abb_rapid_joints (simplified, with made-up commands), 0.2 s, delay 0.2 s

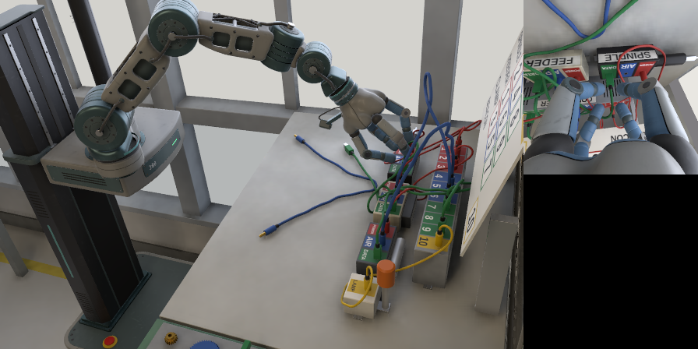R joints 46 -71 39 80 12 21 -27, 768 79 965, 65 9 -76, 53 66 53, 34, tips 0 -27 158, 27 0 158, 0 26 158, -30 0 158. Torso joints 578. Base. Camera 938 -900 1634, -37 72 -59, 92 38 -12
MoveAbsJ [46.1,-70.6,39.2,79.9,11.6,21.0,-27.1], v10, fine, tool0;
g_MoveTo 33.9;
Set_thumb [0.0,-26.8,157.7];
Set_index [26.7,0.0,157.8];
Set_middle [0.0,26.1,157.7];
Set_ring [-29.6,0.0,158.4];
Set_torso [577.9];
Set_base [0.0,0.0,0.0];

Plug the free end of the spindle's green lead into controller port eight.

MoveAbsJ [40.2,-67.9,36.8,77.5,14.5,36.0,-13.2], v150, fine, tool0;
g_MoveTo 34.2;
Set_thumb [0.0,-26.7,157.7];
Set_index [26.1,0.0,157.6];
Set_middle [0.0,25.5,157.3];
Set_ring [-26.9,0.0,157.9];
